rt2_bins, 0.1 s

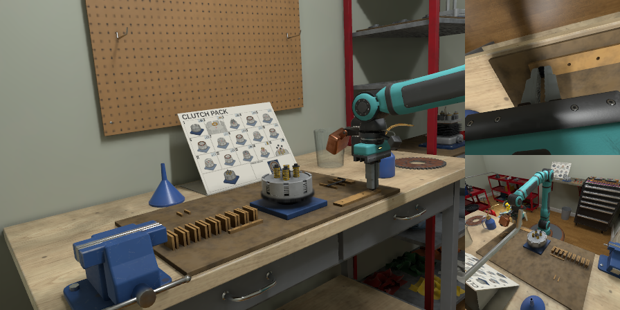R 565 -31 40, 0 0 -100, 9 100 0, 8. Camera 3 968 361, 75 -64 -19, -66 -75 -8

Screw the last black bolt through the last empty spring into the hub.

0 129 129 134 128 128 130 254
